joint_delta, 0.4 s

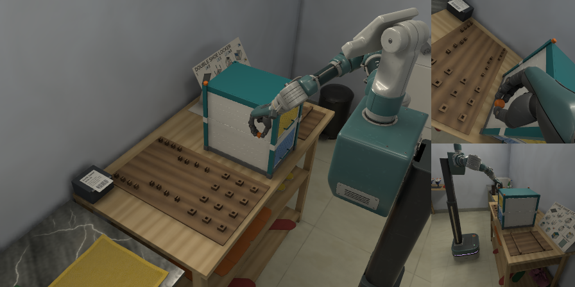R joints 94 69 -114 132 39 -63 80, 453 -199 1092, 0 1 -100, 100 -2 0, 12, tips 16 33 124, 24 59 125, 6 61 125, -10 43 57, -22 41 52. Torso joints 878. Base. Camera -49 857 2010, 42 -64 -64, -83 -55 0

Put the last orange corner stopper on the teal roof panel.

R611521564525670429417488t500507498i499496498m500497499r500500500l501499501 B500500500
